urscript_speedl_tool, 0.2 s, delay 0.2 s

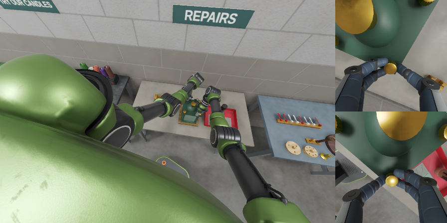R 264 819 425, 7 100 5, 72 -8 69, 14, tips 0 -17 145, 12 13 145, -12 15 146. L 161 818 567, 9 100 0, -98 9 -17, 14, tips 0 17 144, 12 -14 145, -12 -15 146. Base. Camera 1018, 0 88 48, 100 0 0

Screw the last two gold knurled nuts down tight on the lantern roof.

speedl(in_tool([-0.001, -0.001, 0.004, 0.02, -0.16, 2.12]), a=5) # right
rq_move(255) # right
set_thumb([0.000, 0.000, 0.000]) # right
set_index([0.000, 0.000, 0.000]) # right
set_middle([0.000, 0.000, 0.000]) # right
speedl(in_tool([0.001, -0.002, 0.002, -0.01, 0.18, 2.08]), a=5) # left
rq_move(255) # left
set_thumb([0.000, 0.000, 0.000]) # left
set_index([0.000, 0.000, 0.000]) # left
set_middle([0.000, 0.000, 0.000]) # left
set_base([0.000, 0.000, 0.00])
